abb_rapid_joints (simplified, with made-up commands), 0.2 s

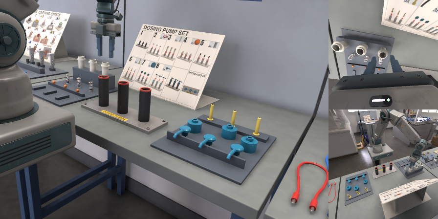R joints -5 35 21 94 -15 55 18, 567 189 143, -1 0 -100, 25 -97 0, 40. Torso joints 562. Base. Camera -199 -610 339, 78 51 -36, 57 -82 8
MoveAbsJ [-5.4,35.4,21.3,93.6,-14.8,54.6,17.7], v10, fine, tool0;
g_MoveTo 40.4;
Set_torso [562.1];
Set_base [0.0,0.0,0.0];

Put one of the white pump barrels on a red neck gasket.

MoveAbsJ [-5.3,35.5,21.3,93.9,-14.8,53.9,17.7], v20, fine, tool0;
